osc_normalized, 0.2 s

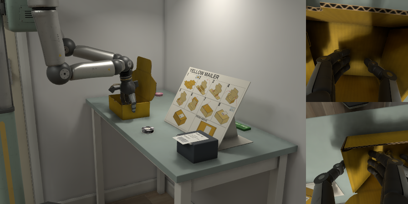R 491 -114 59, 18 5 -98, 10 99 7, 51, tips 0 -34 145, 23 36 147, 0 35 147, -23 34 147. L 535 22 21, 0 0 -100, 9 100 0, 34, tips 0 27 145, 23 -25 147, 0 -25 147, -23 -25 147. Base. Camera -198 -1560 526, 48 84 -27, 87 -49 0

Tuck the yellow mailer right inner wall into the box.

[-0.001, 0.015, -0.029, 0.046, -0.083, -0.014, 0.49, 0.000, 0.021, -0.006, 0.000, -0.020, -0.006, 0.000, -0.021, -0.006, 0.000, -0.013, -0.006, 0.000, 0.000, 0.000, 0.000, 0.000, 0.000, 0.30, 0.000, 0.007, -0.003, 0.000, 0.000, 0.000, 0.000, 0.000, 0.000, 0.000, 0.000, 0.000, 0.000, 0.000, 0.000]
